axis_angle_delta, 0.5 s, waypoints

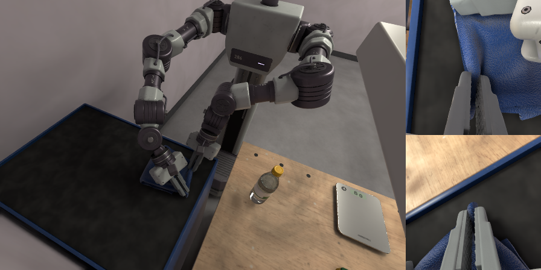R 710 -9 11, 22 67 -71, 95 -31 0, 7. L 616 -36 6, 50 -12 -86, -17 -98 4, 9. Camera 934 97 613, -62 -21 -76, -41 91 9

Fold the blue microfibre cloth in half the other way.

right position: 0.1 -0.1 0.5; rotation: 0.75 -0.55 -0.36 0.2; gripper: 0.4
left position: -0.1 -0.3 0.6; rotation: 0.10 0.83 -0.55 0.5; gripper: 0.5
